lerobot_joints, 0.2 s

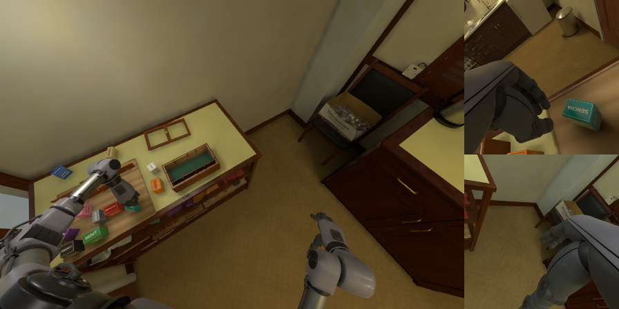R joints -18 0 137 0 -82 0, 350 -270 1103, 0 0 -100, 100 0 0, 96, tips 15 -12 123, 26 105 124, 5 106 125, -16 106 122, -40 102 103. L joints -13 55 77 85 -96 -138, 210 558 969, 1 -1 -100, 54 84 0, 13, tips 15 -32 124, 22 -61 125, 5 -61 125, -11 -40 66, -27 -38 59. Torso joints 688. Base. Camera 221 22 1783, 44 16 -88, 34 -94 0
{"right_j1.pos": -18.2, "right_j2.pos": -0.2, "right_j3.pos": 137.3, "right_j4.pos": -0.1, "right_j5.pos": -82.2, "right_j6.pos": -0.1, "right_grip.pos": 100, "right_thumb_x.pos": 15.0, "right_thumb_y.pos": -12.0, "right_thumb_z.pos": 123.1, "right_index_x.pos": 25.9, "right_index_y.pos": 105.4, "right_index_z.pos": 124.4, "right_middle_x.pos": 5.0, "right_middle_y.pos": 106.2, "right_middle_z.pos": 125.3, "right_ring_x.pos": -16.1, "right_ring_y.pos": 106.2, "right_ring_z.pos": 121.7, "right_little_x.pos": -39.7, "right_little_y.pos": 102.0, "right_little_z.pos": 103.2, "left_j1.pos": -13.3, "left_j2.pos": 55.1, "left_j3.pos": 77.1, "left_j4.pos": 84.8, "left_j5.pos": -96.2, "left_j6.pos": -137.5, "left_grip.pos": 14, "left_thumb_x.pos": 14.7, "left_thumb_y.pos": -32.4, "left_thumb_z.pos": 124.2, "left_index_x.pos": 21.7, "left_index_y.pos": -60.7, "left_index_z.pos": 125.4, "left_middle_x.pos": 5.0, "left_middle_y.pos": -60.6, "left_middle_z.pos": 125.5, "left_ring_x.pos": -11.3, "left_ring_y.pos": -39.8, "left_ring_z.pos": 65.9, "left_little_x.pos": -27.1, "left_little_y.pos": -37.9, "left_little_z.pos": 59.4, "t1.pos": 688.4, "forward.pos": 0.0, "left.pos": 0.0, "turn_left.pos": 0.0}

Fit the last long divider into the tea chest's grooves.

{"right_j1.pos": -18.2, "right_j2.pos": -0.2, "right_j3.pos": 137.3, "right_j4.pos": -0.1, "right_j5.pos": -82.2, "right_j6.pos": -0.1, "right_grip.pos": 100, "right_thumb_x.pos": 15.0, "right_thumb_y.pos": -11.9, "right_thumb_z.pos": 123.1, "right_index_x.pos": 25.9, "right_index_y.pos": 105.4, "right_index_z.pos": 124.4, "right_middle_x.pos": 5.0, "right_middle_y.pos": 106.2, "right_middle_z.pos": 125.3, "right_ring_x.pos": -16.1, "right_ring_y.pos": 106.2, "right_ring_z.pos": 121.8, "right_little_x.pos": -39.7, "right_little_y.pos": 102.0, "right_little_z.pos": 103.2, "left_j1.pos": -12.7, "left_j2.pos": 54.0, "left_j3.pos": 76.0, "left_j4.pos": 81.0, "left_j5.pos": -98.5, "left_j6.pos": -141.8, "left_grip.pos": 14, "left_thumb_x.pos": 14.8, "left_thumb_y.pos": -32.4, "left_thumb_z.pos": 125.0, "left_index_x.pos": 21.5, "left_index_y.pos": -61.5, "left_index_z.pos": 125.5, "left_middle_x.pos": 5.0, "left_middle_y.pos": -60.4, "left_middle_z.pos": 125.5, "left_ring_x.pos": -11.5, "left_ring_y.pos": -39.8, "left_ring_z.pos": 66.0, "left_little_x.pos": -27.3, "left_little_y.pos": -37.8, "left_little_z.pos": 58.9, "t1.pos": 688.4, "forward.pos": 0.0, "left.pos": 0.0, "turn_left.pos": 0.0}
